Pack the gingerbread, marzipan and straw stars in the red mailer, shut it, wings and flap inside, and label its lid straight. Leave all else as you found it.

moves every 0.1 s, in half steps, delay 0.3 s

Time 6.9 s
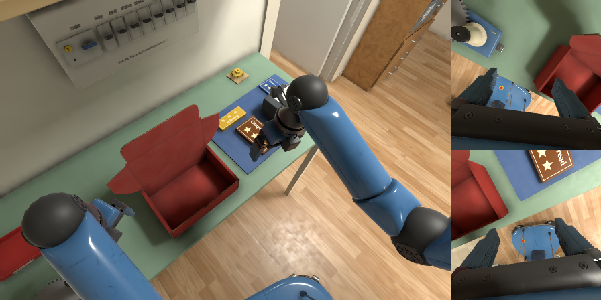C560 R530648334487599505590510542094e587614273 L438649280496599513546491588094e493618218

hold
R500502503499508501500 L499498501501488496500
R501506507500520503500 L499494504504470490500
R503510514499534504500 L496490507507452485500
R504514518499546507500 L493488510510436482500
R504516521497552508500 L493488513510430479500
R505516523497556508500 L494488511509428477500
R504516524497556508500 L494488511507428476500
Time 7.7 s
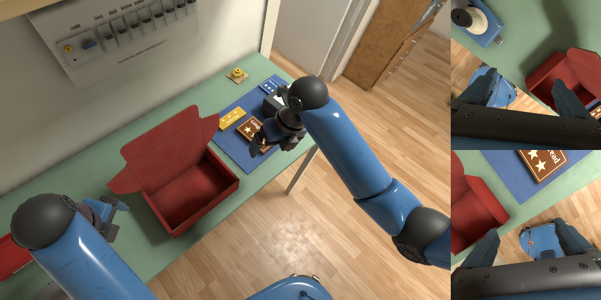C560 R530650336485599507596513523094e587615273 L437647281500599516519484597094e491617219

R505518523497556508500 L493486513507428473500
R505516523496556510500 L493486513506430472500
R505516523494556511500 L494488511505430470500
R505516523496556513500 L494488511503430469500
R504516521496554513500 L493486513502430467500
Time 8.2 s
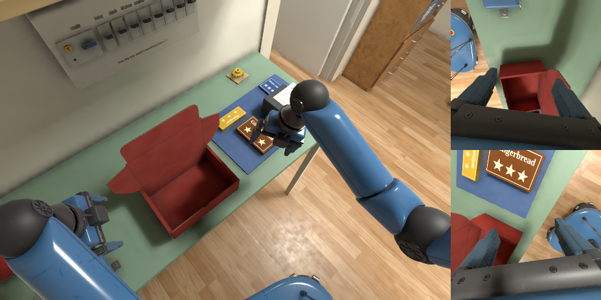C560 R532655343482598512593521470094e589615273 L435644284508596527448481583094e487616220

R504518521496554513500 L493486513500432466500
R504516524496556513500 L494486511499434465500
R505516523493554513500 L493486510499434462500
R505516523493554515500 L493486510498434460500
R505516523493554515500 L494486511495434460500
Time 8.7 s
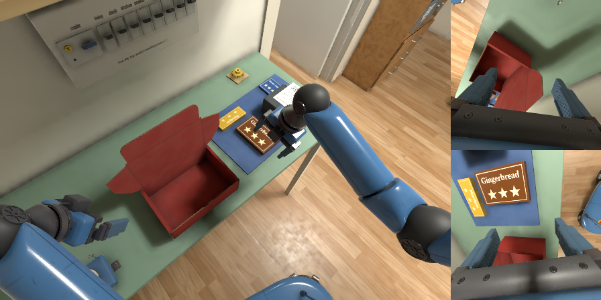C560 R533660349479596518561527426094e590615274 L434640288516592537405504532094e484615220

R504516521493554515500 L494486511493436459500
R504516524493554515500 L491486511495436458500
R505516523491554517500 L491486511493438456500
R505516523493554518500 L493486510492440455500
R503516523493552518500 L494486511491440453500
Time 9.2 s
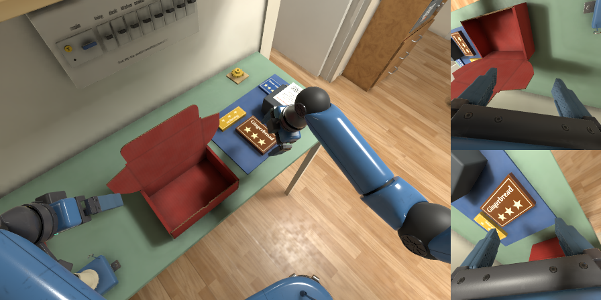C560 R534664355476594523511526404094e591615275 L432637291524585546413540471094e480613221

R504516521491552520500 L494486511489440452500
R505516523491552520500 L491486511488442453500
R505516523490552518500 L491486511488444450500
R504514521490550518500 L494486511486446449500
R503512517491540517500 L493486510485446448500
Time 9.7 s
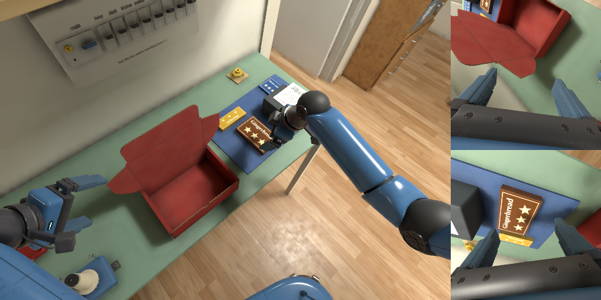C560 R535669362472592528458515410094e592614276 L430633294531578555468563429094e476611221

R504510513494530514500 L493484510485446448500
R503504509499518507500 L493484510484448446500
R501502501 L493486510484450443500
R500500500500500500500 L493486510484452443500
L493486510484454443500
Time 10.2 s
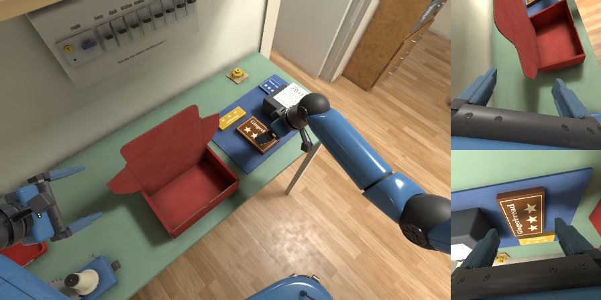C560 R536673367470590532427500432094e592614278 L427629297537569563538550422094e472609221

L493486510485460450500
L494490508488468462500
L497494506492480477500
hold
hold
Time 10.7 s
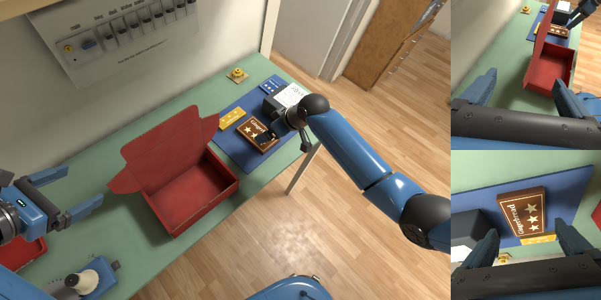C560 R536673367471590533426500433094e592614278 L425625300541559570583507445094e469607221

L501498499500500500500
R501498499
R506498497500502500500 L501500501 B501500502
R509500497 L506500503500502500500 B502499504
R511500497500502500500 L508500506500504500500 B502498506
R517500497500504500500 L511500509 B503498507
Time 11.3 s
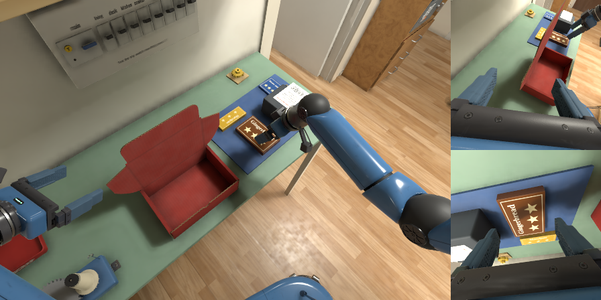C560 R536673367471590532426500433094e592614278 L425625301541558571586500450094e469607221

R523500495 L514498511500504500500 B504498509
R526500495500504500500 L517498511500504500500 B505498510
R527502493500506500500 L517500511500506500500 B506497512
R531500492500506500500 L518500513500506500500 B506497514
R535500490500506500500 L521500516500506500500 B507496515
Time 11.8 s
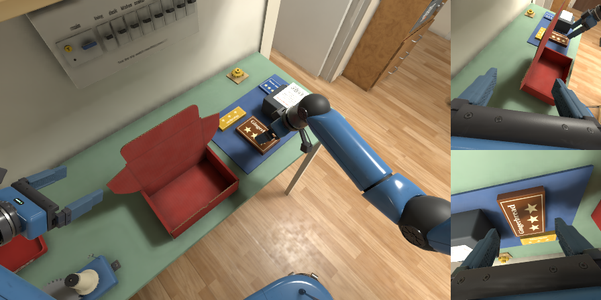C560 R536673367471590533426500433094e593615278 L425625301541558571586500450094e469607221

R538498490500506500500 L524500516500506500500 B507496516
R541500490500508500500 L525498517500508500500 B508496518
R544500491500508500500 L527498519500508500500 B509496519
R545500489500508500500 L527500521500508500500 B509495520
R545500489500508500500 L527502521500508500500 B509495521
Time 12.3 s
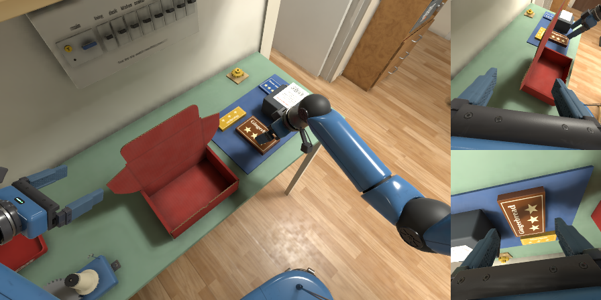C560 R537673367471590533426500433094e594618278 L425625301541558570586500449094e470607222

R548500486500508500500 L529500521500508500500 B510495522
R551500486500508500500 L532498522501508499500 B511495523
R552500488500510500500 L534498523501510499500 B510495523
R552500488500510500500 L532500524500510500500 B510495523
R554500486500510500500 L531500523500510500500 B511494523
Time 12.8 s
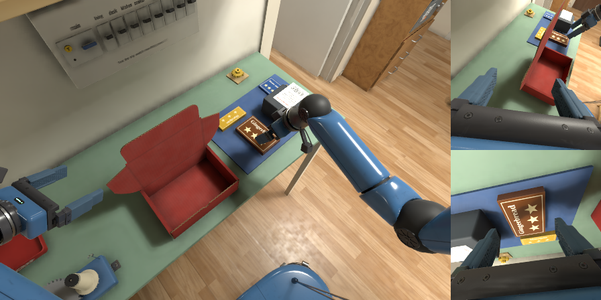C560 R537673367470590533426500433094e594621278 L425625301541558570586500449094e470607223

R554500486500510500500 L532498522500510500500 B511494524
R554502486499510499500 L534498523500510500500 B510495524
R554500486499508499500 L534500523500508500500 B511495524
R552498485501508499500 L532500522500508500500 B511494523
R551500486501510499500 L531500523500510500500 B510495523
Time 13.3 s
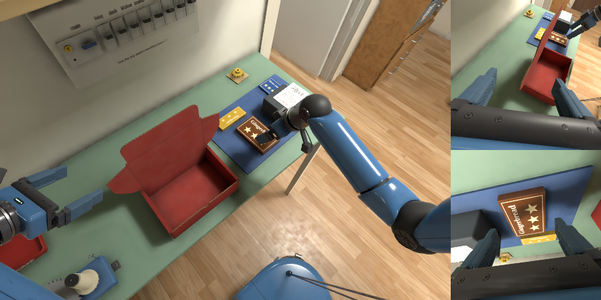C560 R537673367470590533425500433094e594623278 L425625301542557570586500449094e470607224

R550502488500510500500 L531500523500510500500 B510495522
R548500489500508500500 L530498519500508500500 B510495521
R547500488500508500500 L528498520500508500500 B509495521
R544500488500508500500 L528500520500508500500 B509496520
R543498489500508500500 L525500517500508500500 B509496519
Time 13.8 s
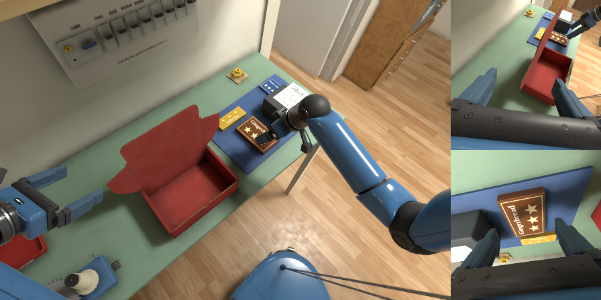C560 R537673367471590533426500433094e593624278 L425625301542557570586500449094e471608224

R540498489500508500500 L524498516500508500500 B508496518
R535500490500506500500 L521498516500506500500 B507496516
R534500492500506500500 L521500516500506500500 B507496515
R533500493500506500500 L520500514500506500500 B506497514
R528500495500506500500 L517498511 B505497512
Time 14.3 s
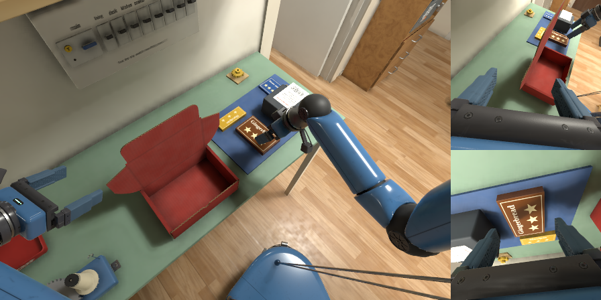C560 R536673366470590533426500433094e592624277 L425625300542558570586500449094e471608225

R521500493 L514498509501504501500 B504497510
R518500493501504499500 L513500507 B504498509
R516500496 L510498507501502499500 B503499507
R511498497 L507498504501502499500 B503499505
R507498499 L504500501500502500500 B502499503
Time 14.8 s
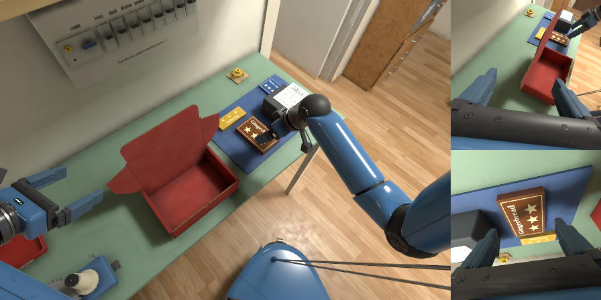C560 R536673367470590532426499433094e590623276 L425625300541558571586500450094e472608225

R504500499
hold
R503498500500502500500
hold
R500500500 L500498500
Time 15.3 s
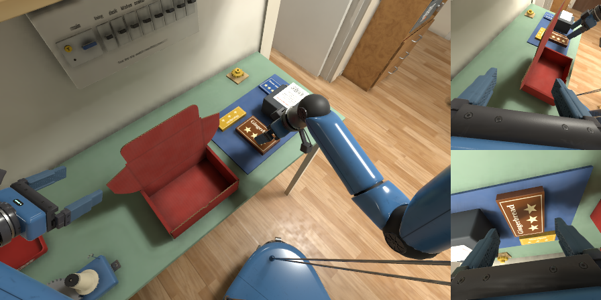C560 R536673367470590533426500433094e589623276 L425625300541557571586500450094e471608225

hold
hold
hold
hold
R494518508
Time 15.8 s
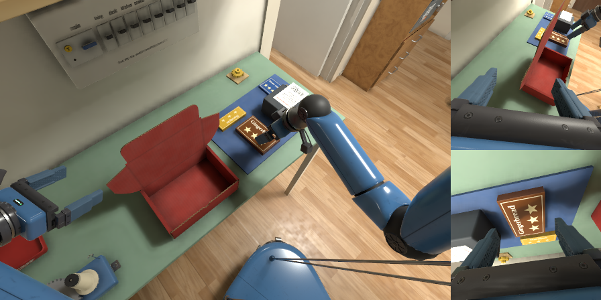C560 R536673367471590533426500433094e589623276 L425625300541557571586500450094e471608225

R489536517
R486544520
R484544518
R486538517
R490534513
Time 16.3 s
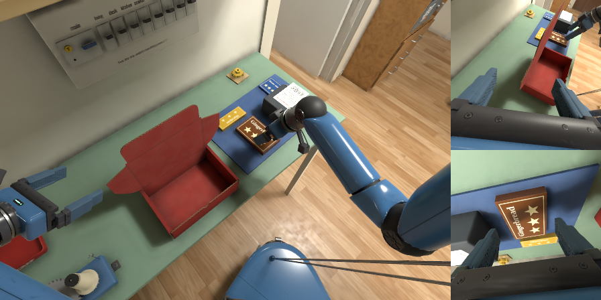C560 R535677369471590533426500433094e588623278 L425625300541557571586500450094e471608225

R490530510
R491526508
R494514506
R499504501
hold
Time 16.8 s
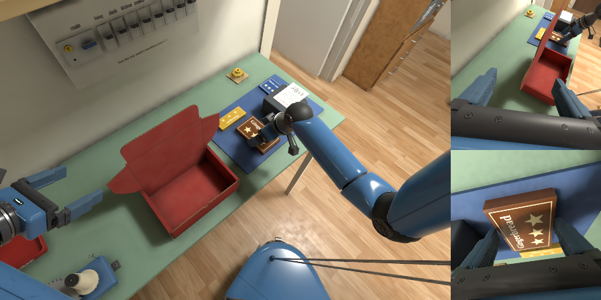C560 R531688373471590533426500433094e586624284 L425625301541557571586500450094e471608225

R501500499500500500460
R500498500500500500460
R500498500500500500460
hold
hold
R500500500500500500490
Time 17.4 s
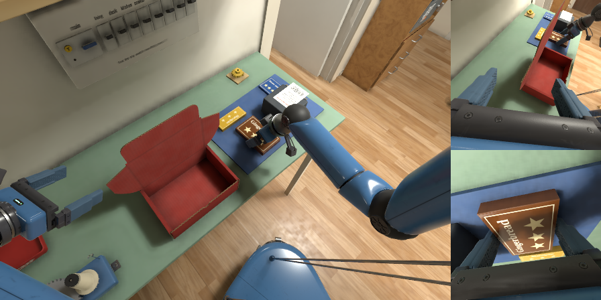C560 R531690374471590533426500433094e585624285 L425625300541557571586500450094e471608225

R500500500500500500490
R500500500500500500490
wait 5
R500476500
R500448500
R500420500
R501406496500498500500
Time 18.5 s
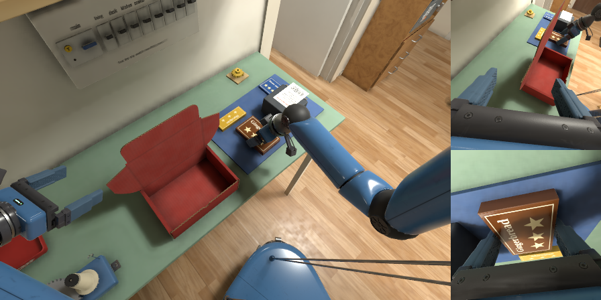C560 R531689374471590533426500433088e585624285 L425625300541557571586500450094e471608225

R497414477500488500500
R491432456500480500500
R484464435500470500500
R480490422499462501500
R477500419499460501500
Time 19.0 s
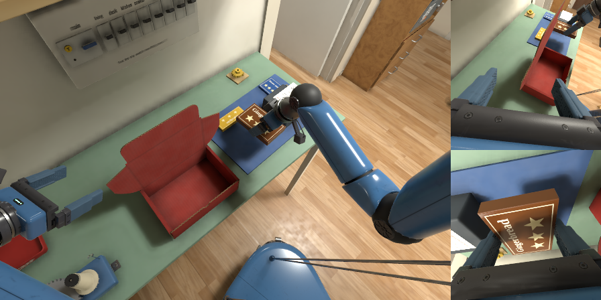C560 R530668370469590531430501429088e586624283 L425625301541557571586500450094e471608225

R472500423500462500500
R470502429500462500500
R465502433499460501500
R461502437499460501500
R458500443500460500500
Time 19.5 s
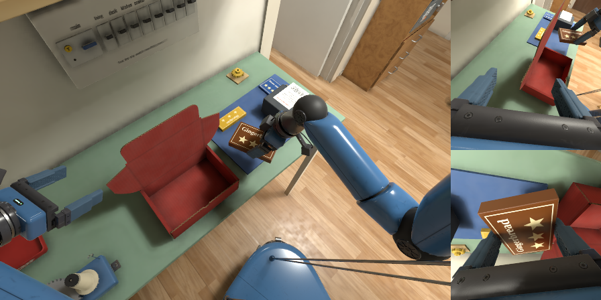C560 R524665349461590519458501409088e593622275 L425625300541557571586500450094e471608225

R455500449500460500500
R451500453499462501500
R445500458499462501500
R444500463500460500500
R441500468500460500500
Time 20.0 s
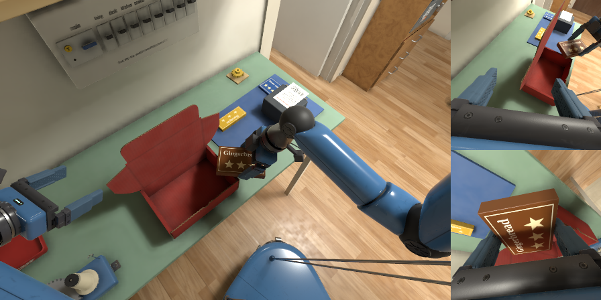C560 R512666333457590502495500400088e596622276 L425625300541557571586500450094e471608225

R437502473499462501500
R432500477499462501500
R431498481500462500500
R427500488500462500500
R427500491499462501500
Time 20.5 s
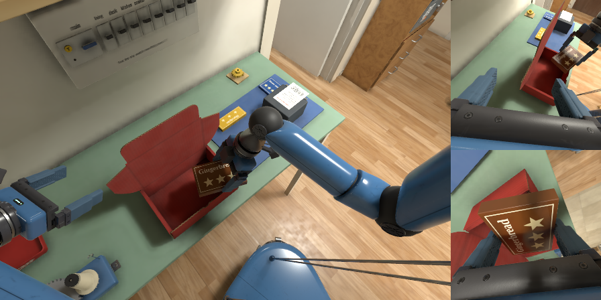C560 R496667324459590486533500405088e587624286 L425625300541557571586500450094e471608225

R439498495500470500500
R456498498500478500500
R477498500
hold
R503498500501500501500
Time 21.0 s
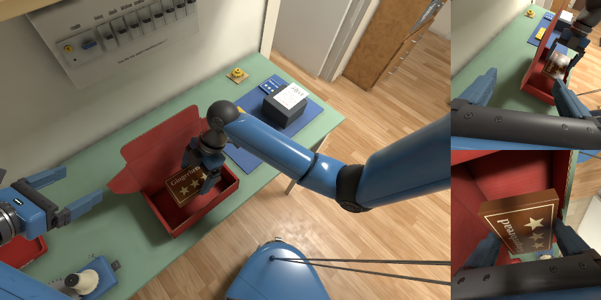C560 R477667321466590473562499421088e568622298 L425625301541557571586500450094e471608225

hold
hold
R500520500
R500542500
R500562500
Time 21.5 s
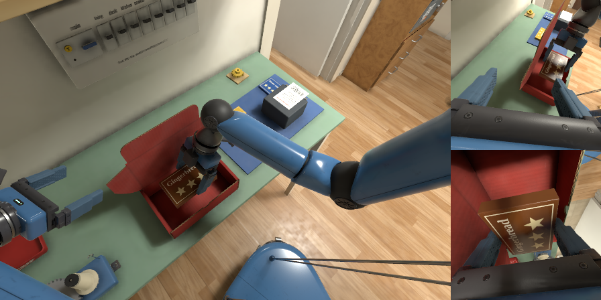C560 R475667321466590472564500423088e565622299 L425625300541557571586500450094e471608225

R500572500
R503568500
R503556500
R500542500
R500528500500500500510
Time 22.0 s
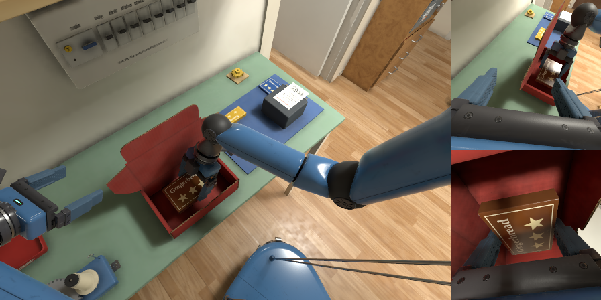C560 R475682321467590472564500423088e565622299 L425625300541557571586500450094e471608225

R500514500
hold
hold
hold
hold
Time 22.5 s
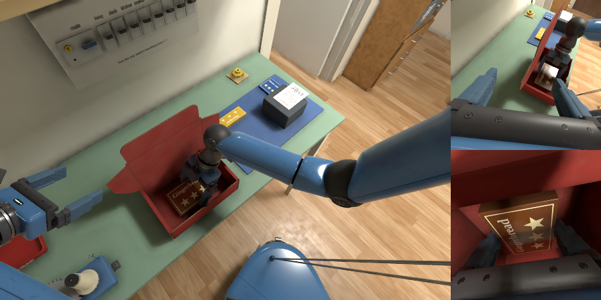C560 R475691321466590472564500423092e564621300 L425625300541557571586500450094e471608225

R500470500
R501438499
R506414500
R517406506500500500466
R548432523501498499500
R579470540501498496500
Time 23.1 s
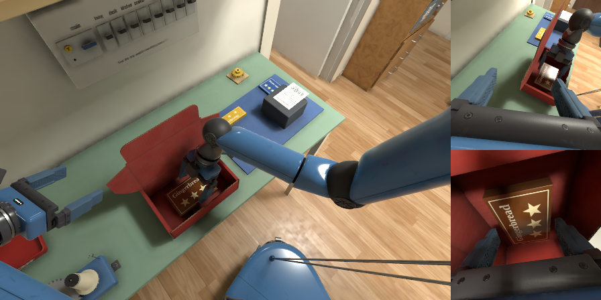C560 R475682321466590472564500423094e565622299 L425625301541557571586500450094e471608225

R593492555501500496500
R593502563501500496500
R588506570503498494500
R581506577504498496500
R568504587504498496500
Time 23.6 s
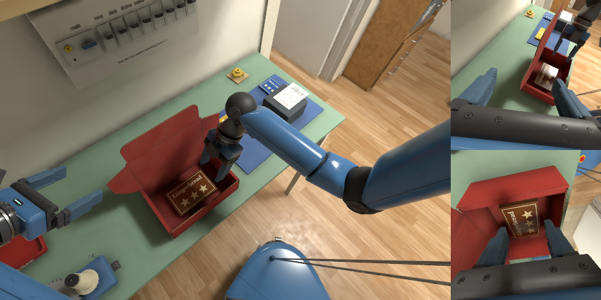C560 R493670331468591473564500423060e573623297 L425625300541557571586500450094e471608225

R557504595503498494500
R544504602503500494500
R531506609506500494500
R517506612506498494500
R503502612504498496500
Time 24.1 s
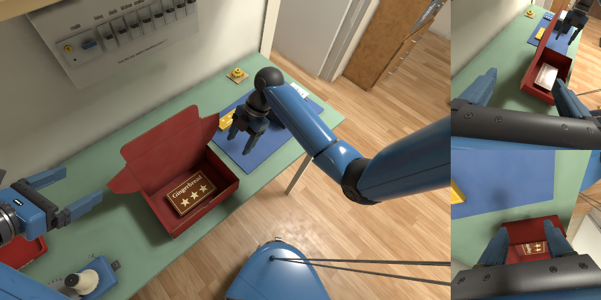C560 R511671354472593475566500424060e574623302 L425625300541557571586500450094e471608225

R492502612504500496500
R483502606504500496500
R482500585
R485500562503500497500
R493500532
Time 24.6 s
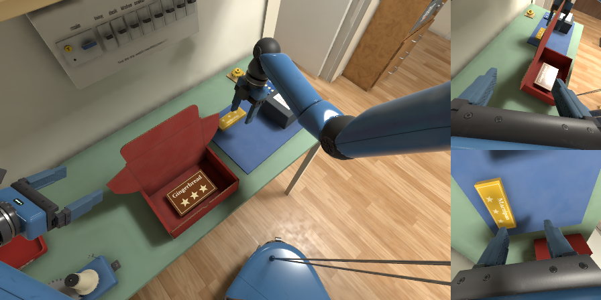C560 R513672385475594478566500425060e565615324 L425625300541557571586500450094e471608225

R498498510
hold
hold
R492518494
R482538490501502499500
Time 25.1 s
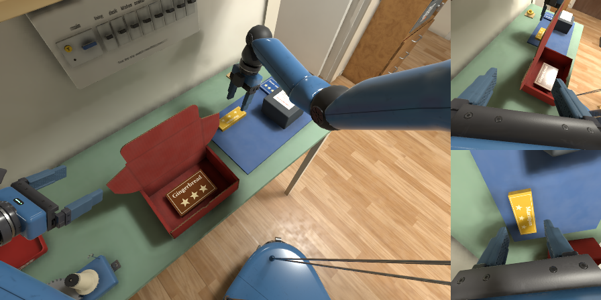C560 R510673396477595479566500425060e559607337 L425625301541557571586500450094e471608225

R480546488
R485546490
R487540490
R492536491
R493532493
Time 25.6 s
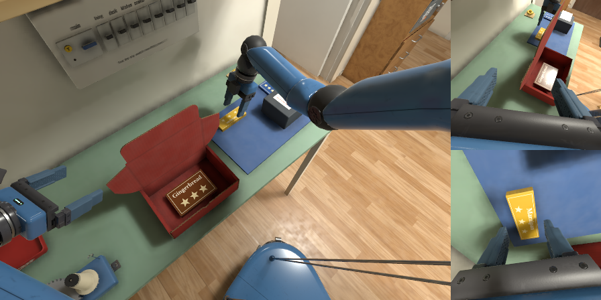C560 R507681394477595480566500425060e557606337 L425625301541557571586500450094e471608225

R492528494
R496516496
R499504499
hold
R500498500501500501460
